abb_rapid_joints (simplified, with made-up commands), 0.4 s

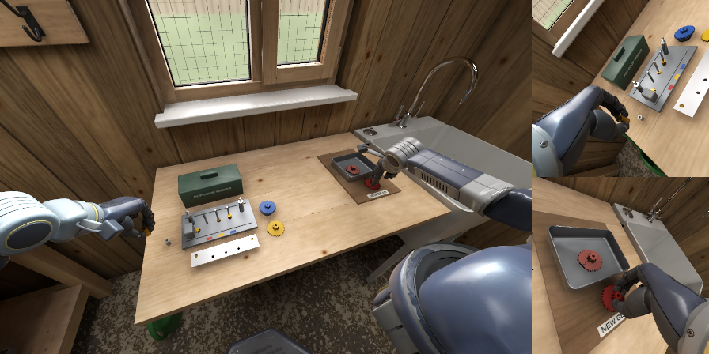R joints 86 88 -99 83 58 -59 60, 463 -584 39, 0 0 -100, 62 -78 0, 11, tips 15 33 125, 24 60 126, 7 59 126, -10 41 66, -21 39 59. L joints 68 84 -81 117 76 -66 22, 449 191 115, 0 0 -100, -88 47 0, 5, tips 16 -35 124, 24 -56 125, 6 -54 125, -10 -42 57, -22 -41 51. Torso joints 518. Base. Head -18 43. Camera 111 -26 544, 69 -23 -69, -31 -95 0
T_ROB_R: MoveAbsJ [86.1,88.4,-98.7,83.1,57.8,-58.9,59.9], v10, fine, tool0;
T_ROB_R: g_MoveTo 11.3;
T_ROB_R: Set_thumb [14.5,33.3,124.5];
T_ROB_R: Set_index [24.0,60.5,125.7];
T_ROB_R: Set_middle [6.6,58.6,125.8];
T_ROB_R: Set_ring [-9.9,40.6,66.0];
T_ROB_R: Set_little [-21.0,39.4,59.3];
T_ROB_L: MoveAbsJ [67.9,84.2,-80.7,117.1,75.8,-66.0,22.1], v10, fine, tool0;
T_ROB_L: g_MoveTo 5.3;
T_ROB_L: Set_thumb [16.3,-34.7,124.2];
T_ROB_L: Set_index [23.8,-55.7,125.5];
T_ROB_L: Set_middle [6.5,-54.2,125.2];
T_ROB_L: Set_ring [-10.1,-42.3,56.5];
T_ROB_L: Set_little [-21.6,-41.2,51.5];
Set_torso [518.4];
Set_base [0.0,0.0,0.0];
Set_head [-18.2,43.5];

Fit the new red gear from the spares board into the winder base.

T_ROB_R: MoveAbsJ [86.0,88.4,-98.5,84.5,57.5,-59.4,60.4], v30, fine, tool0;
T_ROB_R: g_MoveTo 0.0;
T_ROB_R: Set_thumb [16.5,45.5,119.5];
T_ROB_R: Set_index [23.0,52.3,122.9];
T_ROB_R: Set_middle [5.6,52.7,122.3];
T_ROB_R: Set_ring [-9.9,40.6,63.0];
T_ROB_R: Set_little [-21.1,39.4,57.3];
T_ROB_L: g_MoveTo 0.0;
T_ROB_L: Set_thumb [18.2,-41.8,122.1];
T_ROB_L: Set_index [22.4,-49.5,123.3];
T_ROB_L: Set_middle [6.3,-53.0,124.9];
T_ROB_L: Set_ring [-10.6,-41.8,57.0];
T_ROB_L: Set_little [-21.2,-41.2,51.5];
